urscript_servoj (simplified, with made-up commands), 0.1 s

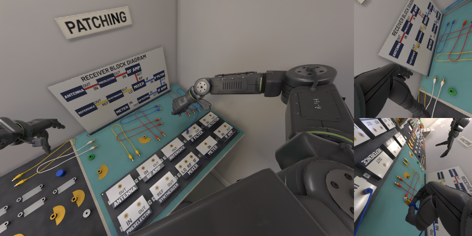R joints 90 57 -111 100 113 -34 -70, 520 -193 959, 30 -1 -95, 2 100 0, 1, tips 15 29 89, 15 47 91, 5 38 52, -9 35 47, -18 35 43. L joints 115 71 -123 122 59 -54 44, 501 292 1052, 4 17 -99, -97 26 0, 81, tips 13 10 103, 18 -89 104, 3 -90 105, -11 -90 102, -24 -88 86. Torso joints 790. Base. Head -22 51. Camera 125 -27 1455, 58 -23 -78, -37 -93 0
right: servoj([1.5663, 1.0032, -1.9383, 1.7476, 1.9779, -0.5999, -1.2135])
right: rq_move(253)
right: set_thumb([0.015, 0.029, 0.089])
right: set_index([0.015, 0.047, 0.091])
right: set_middle([0.005, 0.038, 0.052])
right: set_ring([-0.009, 0.035, 0.047])
right: set_little([-0.018, 0.035, 0.043])
left: servoj([2.0067, 1.2422, -2.1443, 2.1274, 1.0253, -0.9502, 0.7647])
left: rq_move(0)
left: set_thumb([0.013, 0.010, 0.103])
left: set_index([0.018, -0.089, 0.104])
left: set_middle([0.003, -0.090, 0.105])
left: set_ring([-0.011, -0.090, 0.102])
left: set_little([-0.024, -0.088, 0.086])
set_torso([0.790])
set_base([0.000, 0.000, 0.0000])
set_head([-0.3773, 0.8912])

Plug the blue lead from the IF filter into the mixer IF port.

right: servoj([1.5325, 1.2149, -1.8841, 2.0551, 1.9322, -0.5552, -1.5260])
right: rq_move(254)
right: set_thumb([0.017, 0.042, 0.083])
right: set_index([0.018, 0.034, 0.082])
right: set_middle([0.005, 0.037, 0.053])
right: set_ring([-0.009, 0.036, 0.047])
left: servoj([2.0068, 1.2411, -2.1440, 2.1265, 1.0254, -0.9503, 0.7647])
set_base([0.000, 0.000, -0.0003])
